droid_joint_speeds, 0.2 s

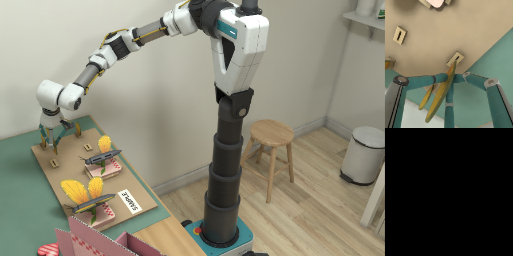R joints 59 37 -78 84 50 -93 37, 632 -315 124, 6 -33 -94, 98 19 -1, 0, tips 0 -8 199, 3 4 199, -5 4 198. Torso joints 529. Base. Camera 762 997 1027, -42 -72 -55, -87 49 4

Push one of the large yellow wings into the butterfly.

[0.20, -0.09, -0.30, 0.20, 0.07, -0.31, -0.30, 0.88, 0.000, 0.000, 0.000, 0.000, 0.000, 0.000, 0.000, 0.000, 0.000, -0.002, 0.000, 0.000, 0.00]
